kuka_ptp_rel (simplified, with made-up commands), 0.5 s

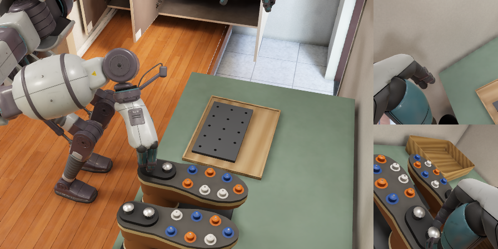R joints 143 89 -91 115 60 -98 80, 623 -616 195, 2 1 -100, 49 -87 0, 9, tips 22 36 153, 24 75 154, 9 56 79. L joints 142 27 -76 100 72 -97 70, 760 -24 346, 0 0 -100, -100 0 0, 119, tips 22 14 152, 30 -130 154, 6 -130 154. Torso joints 269. Base. Camera 921 -1332 1052, -19 70 -69, 97 26 0

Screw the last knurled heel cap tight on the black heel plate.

R: PTP_REL {A1 7.53, A2 -6.19, A3 -9.81, A4 -4.36, A5 2.93, A6 -13.02, A7 22.32}
R: GRIP(0.0)
L: PTP_REL {A1 -0.12, A2 0.00, A3 0.17, A4 -0.03, A5 -0.09, A6 -0.10, A7 -0.08}
